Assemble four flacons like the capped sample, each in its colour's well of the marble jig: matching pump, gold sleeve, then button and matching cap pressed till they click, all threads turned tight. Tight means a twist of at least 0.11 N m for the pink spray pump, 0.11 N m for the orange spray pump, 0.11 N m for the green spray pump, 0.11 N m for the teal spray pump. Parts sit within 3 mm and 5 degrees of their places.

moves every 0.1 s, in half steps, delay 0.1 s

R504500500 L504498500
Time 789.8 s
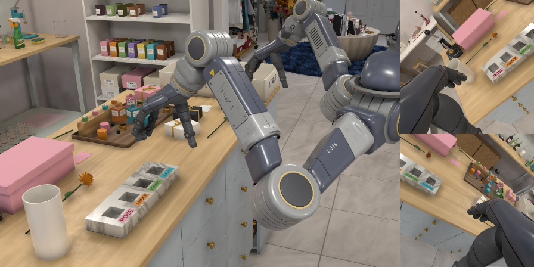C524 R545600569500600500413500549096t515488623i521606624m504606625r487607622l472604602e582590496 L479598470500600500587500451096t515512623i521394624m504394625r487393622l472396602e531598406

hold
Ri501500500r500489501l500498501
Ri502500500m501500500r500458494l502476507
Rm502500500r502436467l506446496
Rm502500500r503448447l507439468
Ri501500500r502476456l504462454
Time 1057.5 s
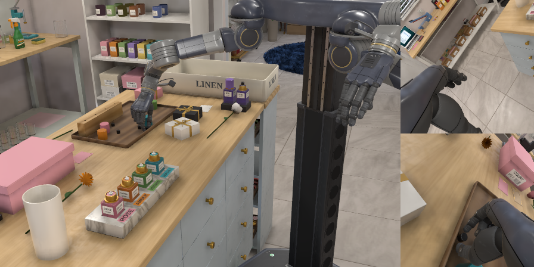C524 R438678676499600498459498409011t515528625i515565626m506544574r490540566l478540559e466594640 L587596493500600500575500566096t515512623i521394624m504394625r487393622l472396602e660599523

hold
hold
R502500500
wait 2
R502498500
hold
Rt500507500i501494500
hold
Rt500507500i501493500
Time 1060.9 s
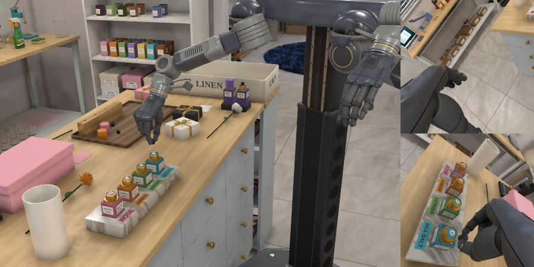C524 R457648574499600499440498420002t515534625i516559626m507544565r490542558l478541552e536565580 L587596492500600500575500566096t515512623i521394624m504394625r487393622l472396602e660599523

hold
R500500502
hold
hold
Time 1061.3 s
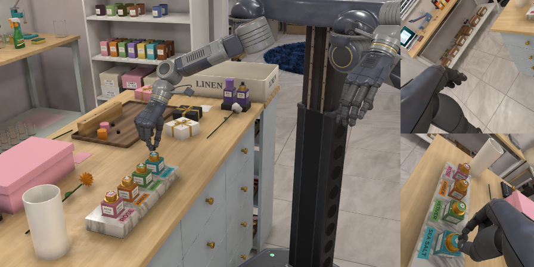C524 R457650571499600499440499420002t515534625i516559626m507544565r490542558l478541552e538568579 L587596493500600500576500566096t515512623i521394624m504394625r487393622l472396602e660599523

hold
hold
R498500504
hold
hold
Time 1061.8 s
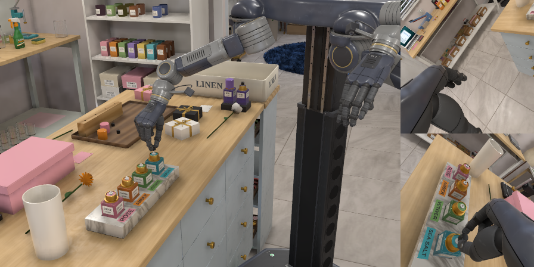C524 R457650571499600499440498420002t515534625i516559626m507544565r490542558l478541552e538568579 L587596492500600500575500566096t515512623i521394624m504394625r487393622l472396602e660599523

hold
R500504506498500502500
R502510506496500502500
R502510504
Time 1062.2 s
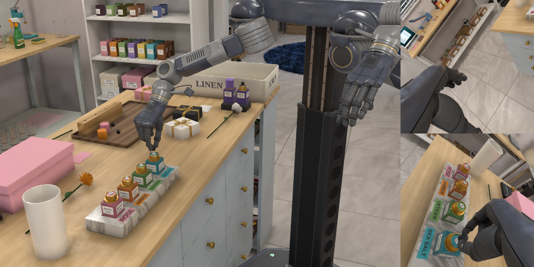C524 R457651571498600498440498420002t515534625i516559626m507544565r490542558l478541552e538568579 L587596493500600500575500566096t515512623i521394624m504394625r487393622l472396602e660599523

R500508504
R500506504
R500504502
R500502502
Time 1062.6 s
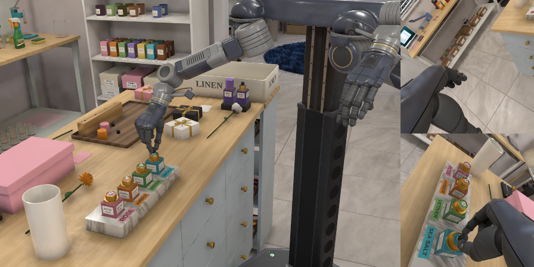C524 R457653572498600497440497420002t515534625i516559626m507544565r490542558l478541552e538570579 L587596493500600500575500566096t515512623i521394624m504394625r487393622l472396602e660599523

hold
hold
R500500504t501507498i501493497r500501500
Rt500502499i500498499r500501500
R502498504t500499500i500501500r500499500
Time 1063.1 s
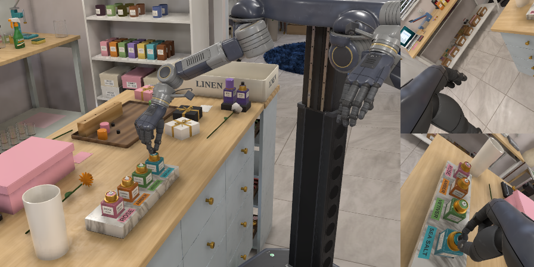C524 R457653572498600497440497420002t515534625i516559626m507544565r490542558l478541552e537570579 L587596493500600500575500566096t515512623i521394624m504394625r487393622l472396602e660599523

R502492502t500498500i500502500r500499500
R502484504t500497500i500503500
R504482508t500496500i499504500
R510486520502500500500t500495500i499506500m500499504r500500502l500499502
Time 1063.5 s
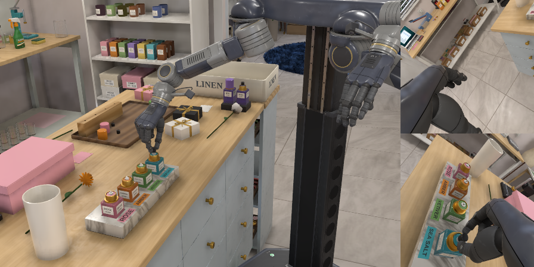C524 R457652572498600497440497420006t515532625i516561626m507544565r491541558l478541552e538569579 L587596493500600500575500566096t515512623i521394624m504394625r487393622l472396602e660599523

R513492528502500498500t500497500i499504500m500499505l501497503e504488502
R510498520i500501500m500500504r500499506l501498504
R504506510m500500502l501498503
R502512506m500500502r500499504l500500502
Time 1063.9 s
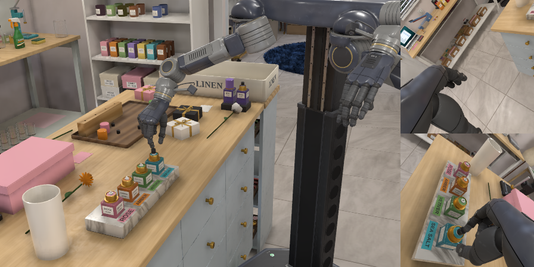C524 R460650576499600498440498420012t514528625i515566626m507543569r491541560l479539555e539567579 L587596493500600500575500566096t515512623i521394624m504394625r487393622l472396602e660599523

R502516508i500499499m500500502l500500502
R502522512m500500502r499500502
R504528514t501501500m500500502l500500502
R504530514m500500502
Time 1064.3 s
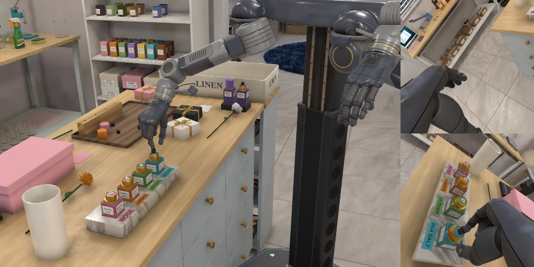C524 R460651576498600496440496420012t514528625i515566625m507543571r490540565l479539558e538569579 L588596493500600500575500566096t515512623i521394624m504394625r487393622l472396602e660599523

R504530514m500500502
R504530514m499500502
Ri500498501m499501502
R502520510i500497501
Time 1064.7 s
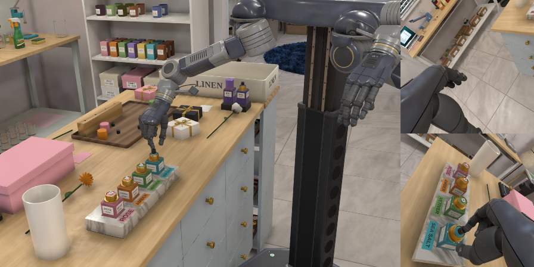C524 R460651576497600495440494420011t515528625i515567625m506543574r490540566l478539559e538570579 L588596493500600500575500566096t515512623i521394624m504394625r487393622l472396602e660599523

R500512506
R498500502i500496500e502488502
R500492502e506482502
R500490502
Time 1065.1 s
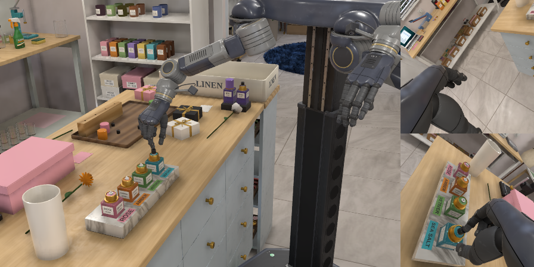C524 R460650576498600497440496420011t515528625i515566626m506544575r490540566l478539559e538568579 L587596493500600500575500566096t515512623i521394624m504394625r487393622l472396602e660599523

Ri500501500
hold
hold
R500494502t500501500i499500500
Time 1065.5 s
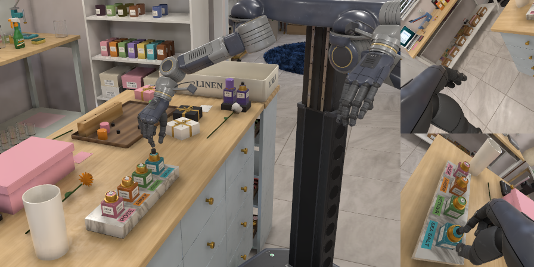C524 R460649576499600498440498420011t515528625i515565626m506544575r490540566l478539559e539567579 L587596493500600500575500566096t515512623i521394624m504394625r487393622l472396602e660599523

R498488502i500499500
R500478504e510500500
R502466504e518510498
R502456504e520512498
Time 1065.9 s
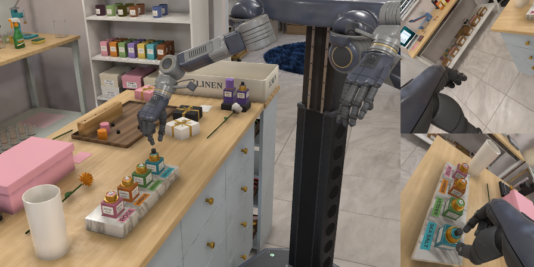C524 R460647576499600498440498420010t515529625i515564626m506544575r490540566l478539559e540566579 L587596493500600500575500566096t515512623i521394624m504394625r487393622l472396602e660599523

R500454502e518510498
R500472504e510506498
R500490504
hold
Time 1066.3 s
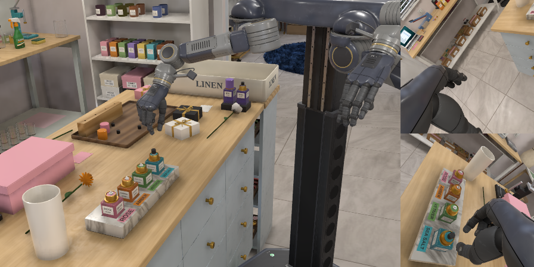C524 R460638576499600498440498420009t515529625i516564626m506544575r490540566l478539559e544568579 L587596493500600500575500566096t515512623i521394624m504394625r487393622l472396602e660599523

hold
Ri500501500
Rt500496500i500507501m500500503
Rt499483502i500520502m499503520
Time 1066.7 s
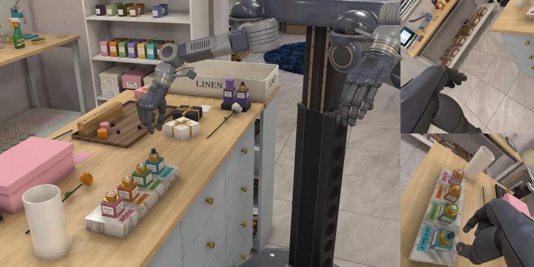C524 R460638576499600498440498420010t515529625i516565626m506544575r490540566l478539559e543568579 L587596493500600500575500566096t515512623i521394624m504394625r487393622l472396602e660599523

Rt500469501i502531501m499524542
Rt500465498i506533498m499548544
Rt500474496i505522496m501557528
Rt500486497i506511497m501537509
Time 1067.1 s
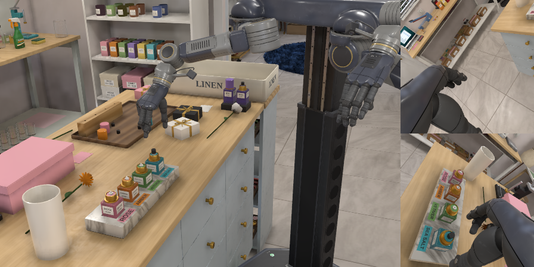C524 R460638576499600498440498420076t515497625i519599626m505576622r490540566l478539559e544568579 L587596493500600500575500566096t515512623i521394624m504394625r487393622l472396602e660599523

Rm501520501
hold
R500498506t500504501i501497500m501494500
R493484528500504500500t500512502i500488501m500488500
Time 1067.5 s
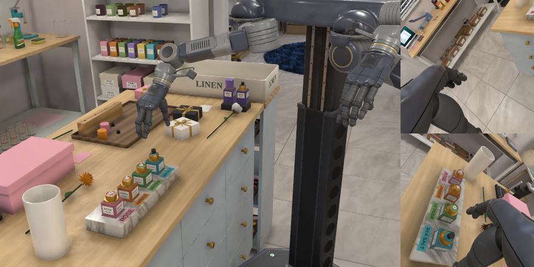C524 R460638576499600498440498420096t515488623i524604625m506605625r490540566l478539559e543568579 L587596493500600500575500566096t515512623i521394624m504394625r487393622l472396602e660599523

R485470558500508500500t500516501m500488500e482506498
R476474590500514500500t500513500m500488500e460518497
R470488617500520500500t500509500i500494499m500488500e438512499
R465496629500526500500t500512500i500491499m500488500e420502506
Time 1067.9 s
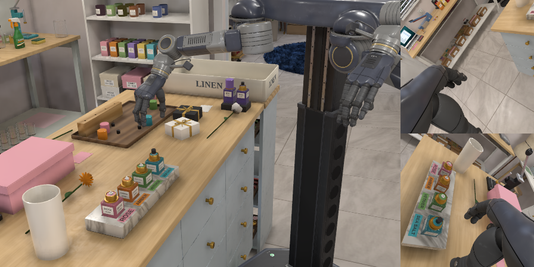C524 R455633594498600499432498427068t515505624i523591626m506587625r490540566l478539559e535570579 L587596493500600500575500566096t515512623i521394624m504394625r487393622l472396602e660599523

R465500631500530500500t500513500i500490500m500488500e414500512
R467500631500532500500i500489500m500488500e410504518
R467500631500534500500t500509500i500488500m500488500e403504528
R465500631500536500500t500509500i500488500m500489500e403506534
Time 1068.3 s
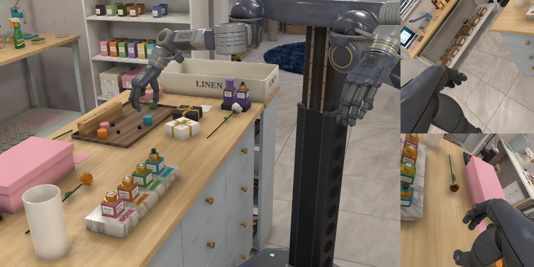C524 R448633619498600499418498443044t515517625i523579626m506574626r490540566l478539559e520570581 L587596493500600500575500566096t515512623i521394624m504394625r487393622l472396602e660599523

R465500631500536500500t500510500i500487500m500495500e403506544
R465502631500534500500t500505500i500494500m500496500e405506552
R465506631500532500500t500504500i500495500e407508562
R468520627502530500500t500502499i500498499m500497499e415520566
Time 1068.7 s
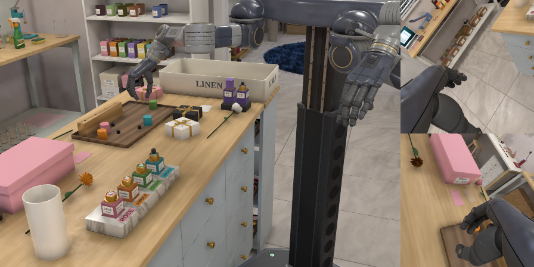C524 R440633648498600499406498467024t515526625i523566626m506566626r490540566l478539559e497571591 L587596493500600500575500566096t515512623i521394624m504394625r487393622l472396602e660600523

R468538621502528500500t501507499i500495499m500496499r500501498l501501499e423530571
R472566607500522500500t500502500i500499500m501500500r500500501l500500501e431544575
R478590590500516500500m500501500r500500501e445556567
R485606564502510502500l500500501e465566553
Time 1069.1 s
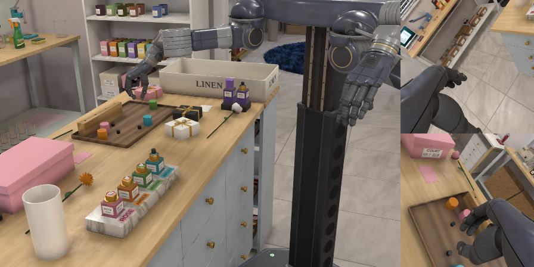C524 R433645673499600499401499485017t515531624i523563625m507563625r490540566l479539559e479577608 L587596493500600500575500566096t515512623i521394624m504394625r487393622l472396602e660600523

R491610540502506502500e481568536
R496596520e492556524
R500574506500502502500e500546512
R502540502e502524502
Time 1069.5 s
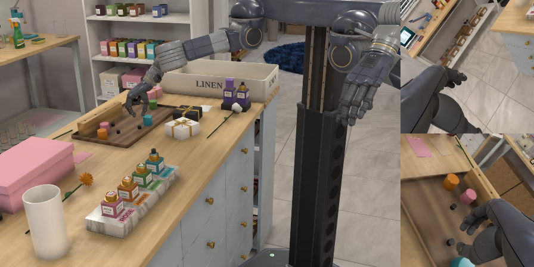C524 R431667681498600500401498490019t515530625i523564625m506564625r490540566l478539560e473591618 L587596493500600500575500566096t515512623i521394624m504394625r487393622l472396602e660599523

R502512500
hold
hold
hold
hold
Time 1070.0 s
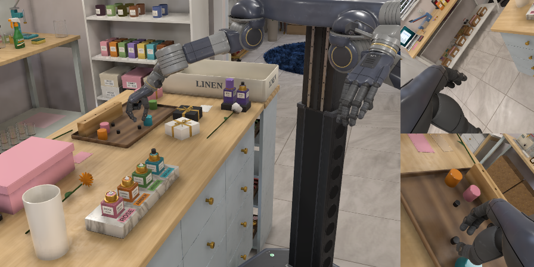C524 R431670681498600500401498490019t515530625i523564625m506564625r490540566l478539560e473594618 L587596493500600500575500566096t515512623i521394624m504394625r487393622l472396602e660599523

hold
R502500500
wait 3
R502516504
R502534504
R502538504
